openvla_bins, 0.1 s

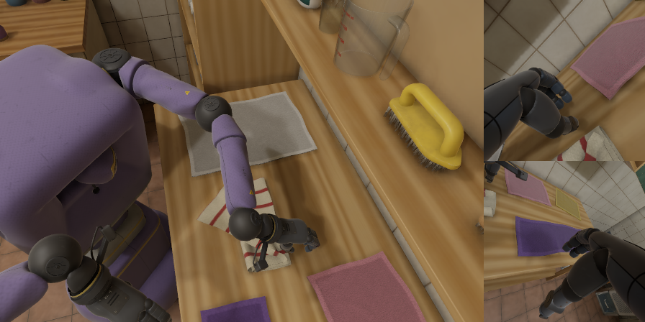R -188 281 598, 0 61 80, 86 40 -31, 83, tips 17 -11 104, 26 92 107, 7 92 107. L 143 214 793, 22 55 81, -96 28 7, 25, tips 17 -20 106, 26 -60 107, 7 -60 107. Camera 821, 0 -61 -80

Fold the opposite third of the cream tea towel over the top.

128 128 128 128 128 128 255 128 128 128 128 128 128 128 128 128 123 126 129 127 126 126 78 128 129 128 128 128 128 128 127 128
